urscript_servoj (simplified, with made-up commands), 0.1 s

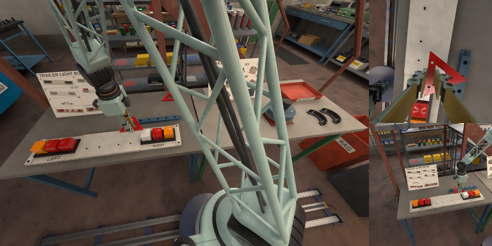R joints -42 30 116 -2 34 -45, 525 441 115, 2 -1 -100, 100 -1 2, 20. Torso joints 111. Base. Camera 56 199 675, 63 -10 -77, -15 -99 0
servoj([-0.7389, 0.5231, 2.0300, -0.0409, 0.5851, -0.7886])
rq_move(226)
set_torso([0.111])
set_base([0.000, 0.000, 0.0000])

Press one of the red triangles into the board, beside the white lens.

servoj([-0.8140, 0.5331, 2.0181, -0.0035, 0.5875, -0.7451])
rq_move(239)
set_base([0.000, 0.000, 0.0001])
